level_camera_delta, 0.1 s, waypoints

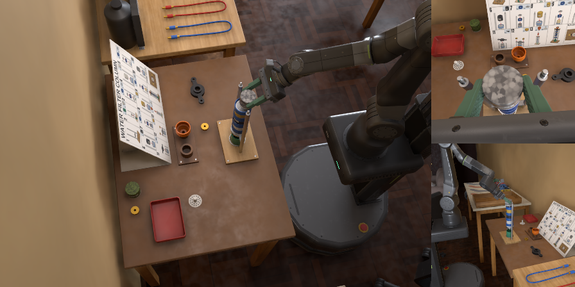R 144 1176 728, -72 68 -14, -19 0 98, 50. Base. Camera 1499, 3 90 43, 100 -3 0

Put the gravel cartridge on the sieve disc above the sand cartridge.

R489504498500500500490 B500500500
